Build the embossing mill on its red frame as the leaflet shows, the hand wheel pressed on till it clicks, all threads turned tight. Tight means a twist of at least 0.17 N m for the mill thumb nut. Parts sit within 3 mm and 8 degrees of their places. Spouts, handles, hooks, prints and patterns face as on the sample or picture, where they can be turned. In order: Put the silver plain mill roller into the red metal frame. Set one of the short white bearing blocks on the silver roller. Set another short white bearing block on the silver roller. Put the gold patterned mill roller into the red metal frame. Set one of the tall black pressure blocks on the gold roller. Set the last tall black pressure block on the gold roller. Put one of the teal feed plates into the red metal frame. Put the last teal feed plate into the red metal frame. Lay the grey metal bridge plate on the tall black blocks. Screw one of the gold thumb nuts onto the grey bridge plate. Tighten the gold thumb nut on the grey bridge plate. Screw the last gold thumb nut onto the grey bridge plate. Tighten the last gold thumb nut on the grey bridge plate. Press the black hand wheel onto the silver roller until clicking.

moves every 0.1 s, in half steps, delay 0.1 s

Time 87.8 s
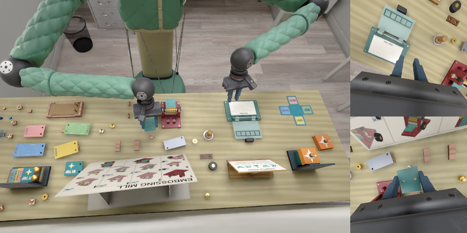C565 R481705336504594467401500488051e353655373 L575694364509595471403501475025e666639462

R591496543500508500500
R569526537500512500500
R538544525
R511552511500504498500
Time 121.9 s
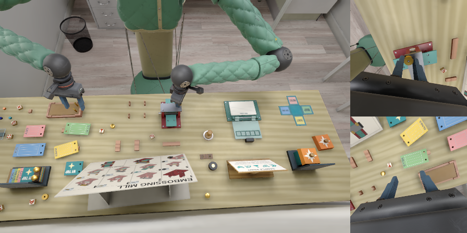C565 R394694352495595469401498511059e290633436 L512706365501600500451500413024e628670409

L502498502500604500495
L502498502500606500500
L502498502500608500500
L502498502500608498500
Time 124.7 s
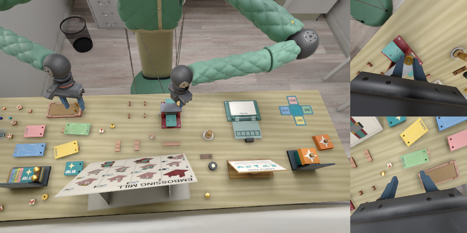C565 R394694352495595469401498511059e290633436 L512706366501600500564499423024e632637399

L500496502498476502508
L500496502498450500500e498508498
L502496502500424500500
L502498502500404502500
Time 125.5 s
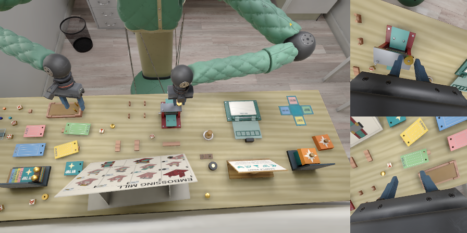C565 R394694352495595469401498511059e290633436 L512706365500600500598500518032e632641401

L502498502498390500500
L502498502498390502500e496520504
L502496502498392502500
L502498502500392502500
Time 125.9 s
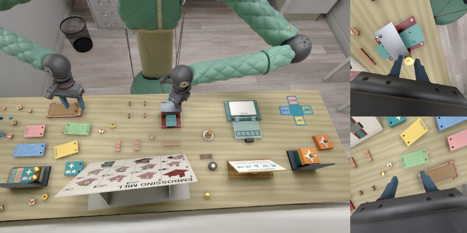C565 R394694352495595469401498511059e290633436 L512706365500600499553500585032e632646402

L502500502500390502500
L502498502500392500500
L502498502500390500500e490522499
L500498502498392500500
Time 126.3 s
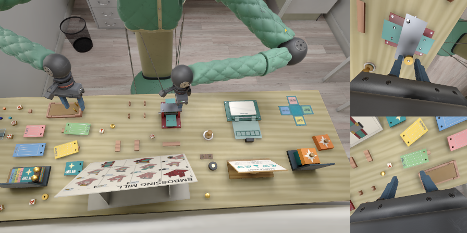C565 R394694352495595469401498511059e290633436 L512706366501600500474500596032e632652404

L500496502498394502500
L502498502500394502500
L504498502500390500500e494524504
L502498502500392500500
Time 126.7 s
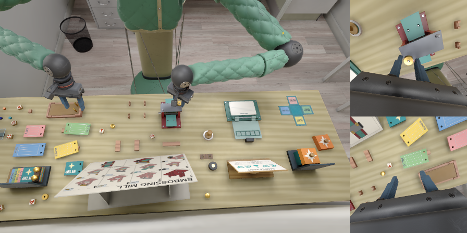C565 R394694352495595469401498511059e290633436 L512706365500600500417500555032e631657405

L500498502498392500500
L502498502498392500500
L502498502500392502500e492526505
L502498502500390502500
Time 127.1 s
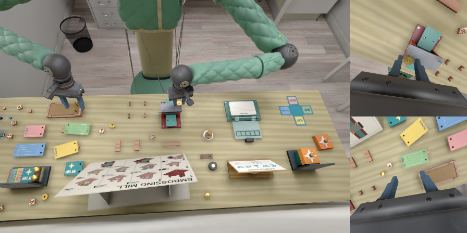C565 R394694352495595469401498511059e290633436 L512706365501600499406500467032e630663407

L502498502500392500500
L502498502500390500500
L502498502498398500500
L502498502498438500500
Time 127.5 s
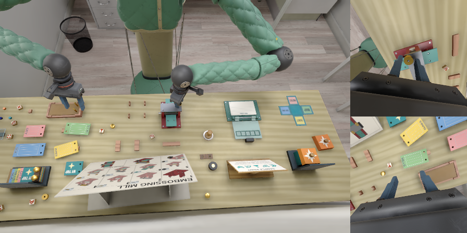C565 R394694352495595469401498511059e290633436 L512706366500600500460500409032e629669409

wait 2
L502498502500500500500
hold
L502498502500502500488
L502498502500510500500
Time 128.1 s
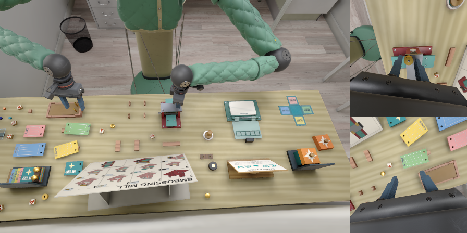C565 R394694352495595469401498511059e290633436 L512706365501600499477499403032e628671409

L500498502500524500500
L500498502500550500500e503482490
L502498502500576500500
L502498502500594500495
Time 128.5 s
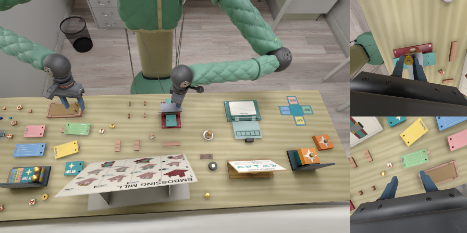C565 R394694352495595469401498511059e290633435 L512706365501600499458500409024e628669409

L502498502500602500500
L502498502500606500500
L502498502500608498500e503470486
L502498502500610498500
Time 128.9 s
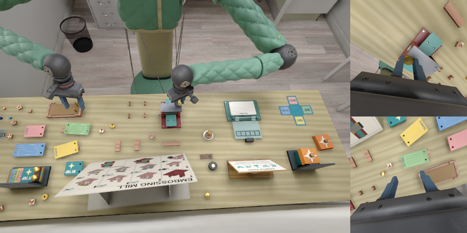C565 R394694352495595469401498511059e290633436 L512706365500600499411500454024e630664407

L502498502500608498500
L502496502500608498500
L502496502500610498500
L502496502500608500500e497470488
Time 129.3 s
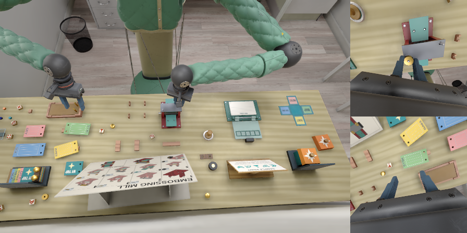C565 R394694352495595469401498511059e290633436 L512706366501600499410501543024e631658405

L502496502500606500500
L502496502500610498500
L502496502500608498500
L500496502500610498500
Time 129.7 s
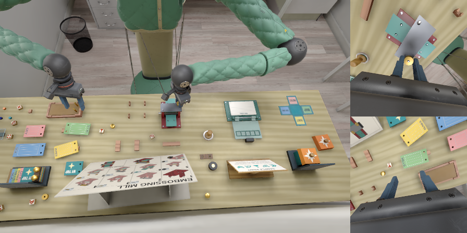C565 R394694352495595469401498511059e290633436 L512706365500600499470501595024e632652404

L500496502500610500500
L502496502502608500500e497476490
L502496502502608500500
L502496502500608498500
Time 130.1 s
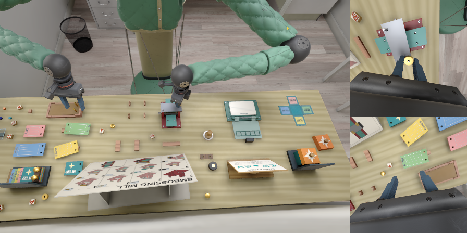C565 R394694352495595469401498511059e290633436 L512706365500600499550500587024e632647402

L502496502500610498500
L500496502500610500500
L500496502500606500500e497476490
L502496502500608500500
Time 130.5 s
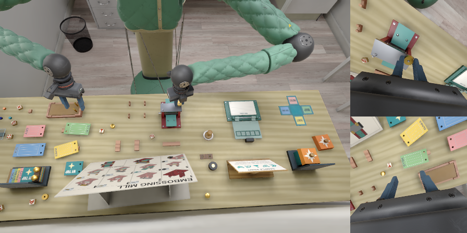C565 R394694352495595469401498511059e290633436 L512706365500600499598500522024e632643401

L502496502500610498500
L502496502500610498500
L500496502500602498500
L500496502500564500500
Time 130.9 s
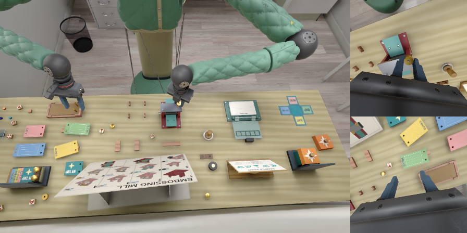C565 R394694352495595469401498511059e290633436 L512706365500600499583499444024e632638400

hold
L502498502500492500500
hold
hold
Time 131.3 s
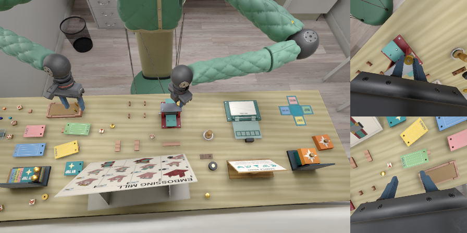C565 R394694352495595469401498511059e290633436 L512706365500600499565499424024e632637399

hold
hold
L502498502500490500510
L502498502500476500508
L502498502498450500500
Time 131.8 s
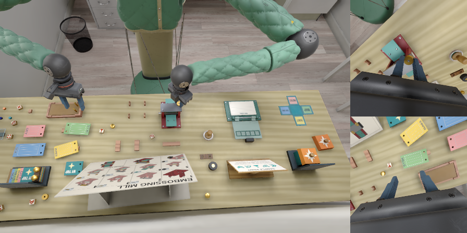C565 R394694352495595469401498511059e290633436 L512706365501600499570499428024e632637400

L502498502498424502500
L502498502500408502500
L502500502500398502500e496522502
L502500502498396502500
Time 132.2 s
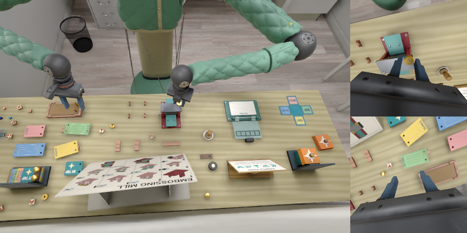C565 R394694352495595469401498511059e290633436 L512706365501600499596499473032e632641401

L502498502500402500500
L502498502500438500500
L502498502500480500500
hold
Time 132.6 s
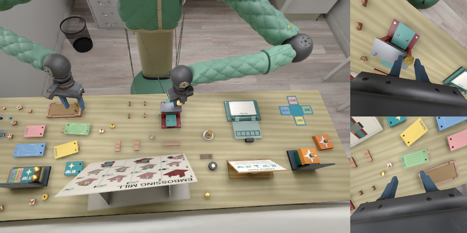C565 R394694352495595469401498511059e290633436 L512706365501600499593499537032e632645401

hold
L502498502500510500481
L502498502500518500500
L500498502500522500500
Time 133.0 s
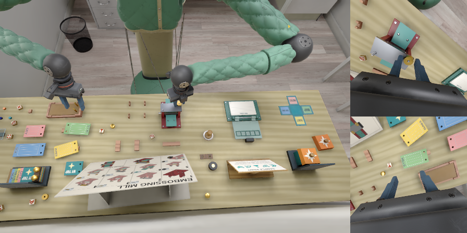C565 R394694352495595469401498511059e290633436 L512706365501600500593499536032e632644401

L500498502500524500500
L502498502500524502500e496492496
L502498502500524502500
L502498502498518500500
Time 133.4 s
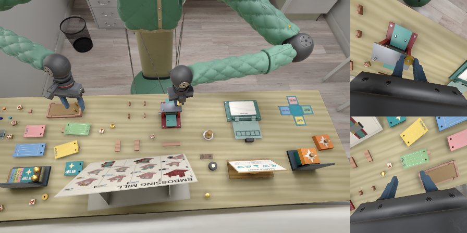C565 R394694352495595469401498511059e290633436 L512706365501600500598499522023e632643401

L502498502498512500500
L502498502500510500500
L502498502500496500500
hold
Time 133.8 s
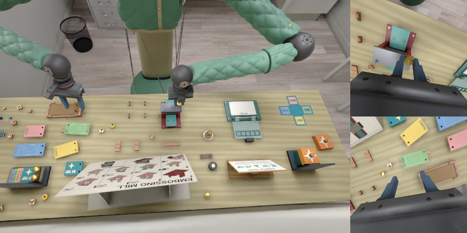C565 R394694352495595469401498511059e290633436 L512706365501600499599500510023e632642401

hold
hold
hold
L502498502500500500510
L502498502500500500509
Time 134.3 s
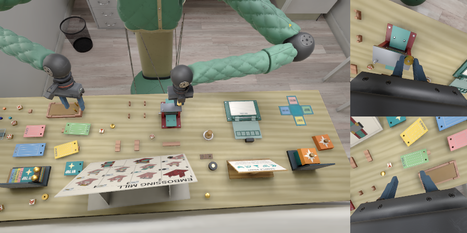C565 R394694352495595469401498511059e290633436 L512706365501600499599500513023e632643401

hold
hold
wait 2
R497480488502494504479 L504476502498496500500
R492460469503484508500 L510458501496488500500
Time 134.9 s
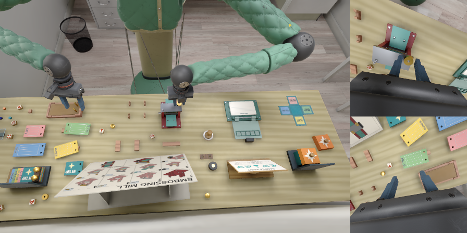C565 R394694352495595469401498511059e290633436 L512706365501600499599499513032e632643401

R488438447507474513500 L528462498492468499500
R483420431511466517500 L548478496486448499500
R478412416512460521500 L568486497484438501500
R475416410514456521500 L584488498482436503500
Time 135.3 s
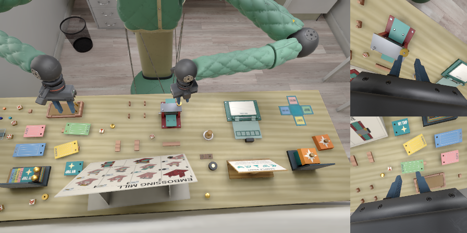C565 R391682341492596473401489492038e293630429 L518699365502600493593500536032e637640405

R467426401516452521500e542474425 L604484498480434505500
R463442397518450521500e541474427 L618484501482440505500e573478604
R458458391520446522500 L628484503483446507500e572472618
R454476386520442522500 L630484503483452507500e563470621
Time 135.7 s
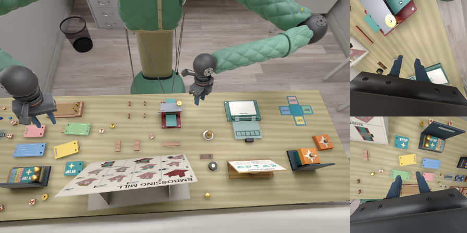C565 R385668322486597481410479461038e300625415 L536697364505598482570509571032e652637425

R452490386523442520500 L626488503485458507500
R448496384525442520500 L618486502487462507500
R448500384527442518500 L592488503490470505500
R448504382527442518500 L564492503492480503500
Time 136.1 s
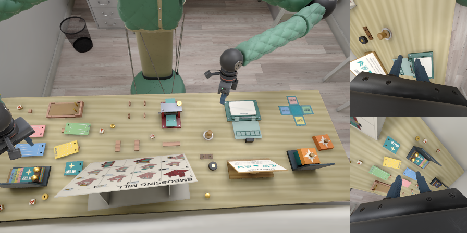C565 R374663294477597491444479420038e311621400 L566694364508596473538522590032e664630453

R454528386525444514500 L532496502496490502500
R463552397525450512500
R479584424519464509500
R497610452510476507500
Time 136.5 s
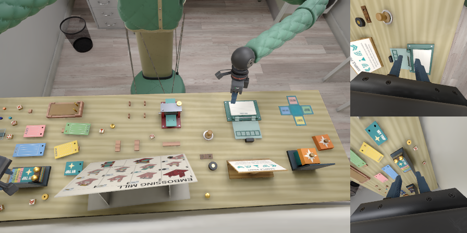C565 R364669269469595501482495402038e327620384 L575694364509595470528526592032e667628462

R510624477504488504500
R517630493500496502500
R518626499
R518616499
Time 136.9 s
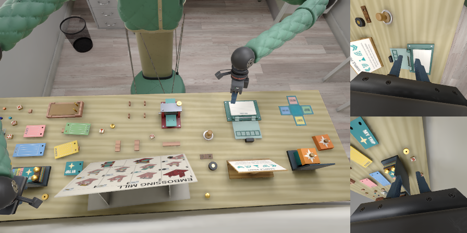C565 R366691262466594503493501400038e336630378 L575694364509595470528526592032e667628462

R510590501
R500562502
R496528502
R498506504
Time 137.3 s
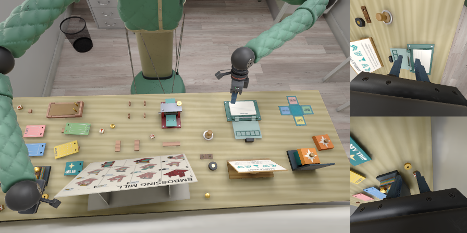C565 R369715261466594502493500400038e340639376 L575694364509595470529526592032e667628462

hold
hold
hold
R498498500
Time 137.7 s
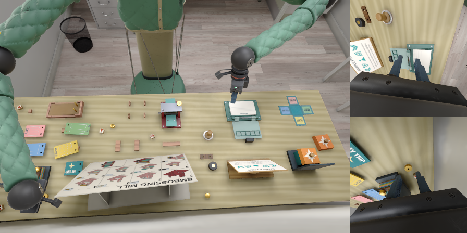C565 R368716262466594502493500400038e340639377 L575694364509595470529526592032e667628462

L496496502
L494496502
hold
hold
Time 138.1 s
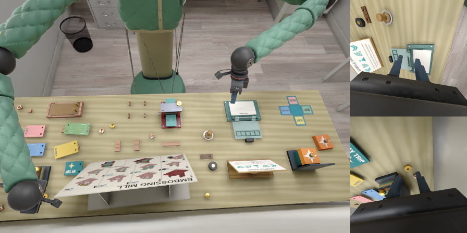C565 R368716261466594502493500400038e340639376 L575694364509595470529526592032e667628461

hold
R498500504
R498504504
R496508502
R496508502
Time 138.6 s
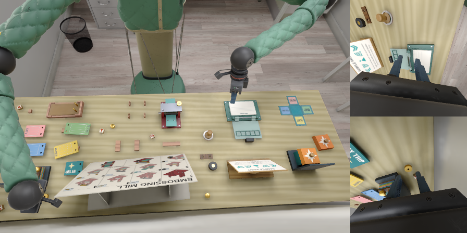C565 R368717262466594502493500400038e340640377 L575694364509595470529526592032e667628461

R496510504
R496510504
R496508502
R498508502
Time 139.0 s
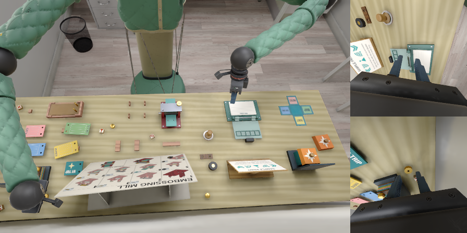C565 R368719262466594502493500400038e340641377 L575694364509595470529526592032e667628461

R496508504
R496508504
R496508502
R496510502
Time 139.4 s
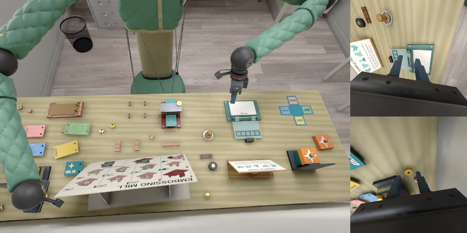C565 R367722262466594502493500400038e341642377 L575694364509595470529526592032e667628461

R496510502
R496508502500498500500
R498508504
R498508504
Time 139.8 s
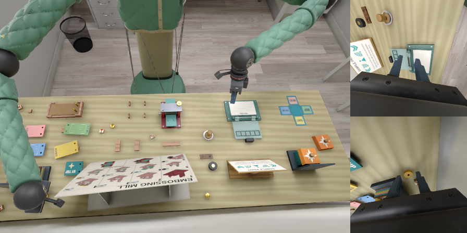C565 R367724261466594502494500400038e341643377 L575694364509595470529526592032e667628461

R496508502
R496508502
R496508504
R498506504
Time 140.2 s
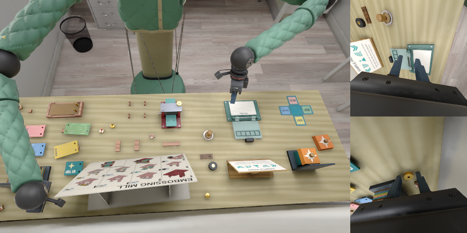C565 R366727262466594502494500400038e341644377 L575694364509595470529526592032e667628461

R498502502
hold
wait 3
R496498502
R494498502
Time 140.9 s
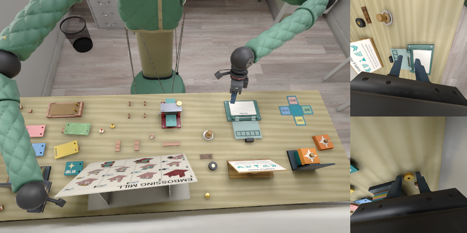C565 R366728262466594502494500400038e342644377 L575694364509595470529526592032e667628461

hold
R498498504
hold
hold
R498498502500500498475
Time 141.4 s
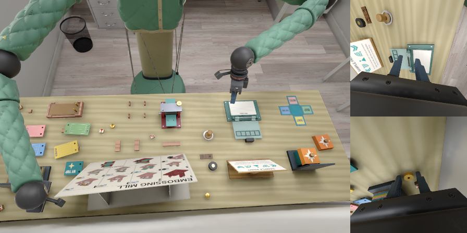C565 R366728262466594502494500400038e341644377 L575694364509595470529526592032e667628461

hold
hold
hold
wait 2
R500478502
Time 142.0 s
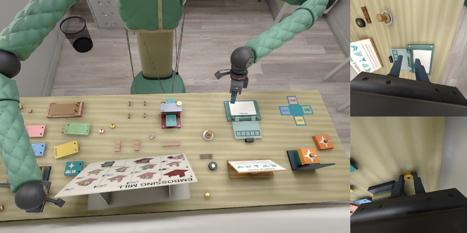C565 R366728262466594502494500400023e341645377 L575694364509595470529526592032e667628461

R498454502
R490422501 L498496502
R482400501
R478382500
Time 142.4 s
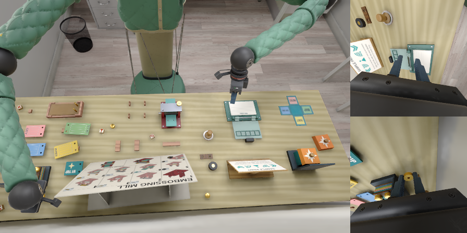C565 R365722262466594502494500400023e339640378 L575694364509595470529526592032e667628461

R479378507502498500500
R503382520502488496500
R531398538504476494500
R564432557507464492500
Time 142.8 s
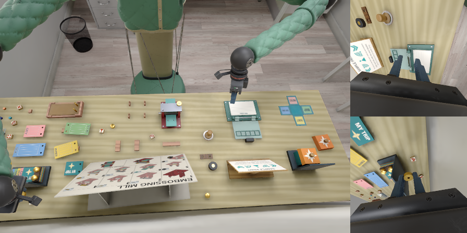C565 R362694263467595501498501400023e332629380 L575693364509595470529526592032e667628461

R589462569509456489500
R599486571507454488500e487498511
R603498574507454490500e494500506
R605502574507454490500
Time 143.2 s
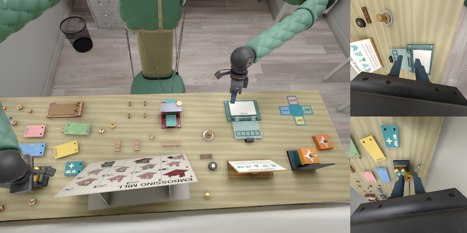C565 R380684277474596496529504404023e325625386 L575693364509595470529526592032e667628461

R605502574505454490500
R607500574503452490500
R603500572503452490500
R603500574503452492500
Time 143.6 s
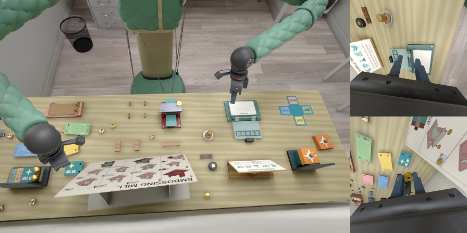C565 R403684292482598491561504421023e323626388 L575693364509595470529526592032e667628461

R607502576501452492500
R603502572498454494500
R605500574498452494500
R603500572496452496500e532506474
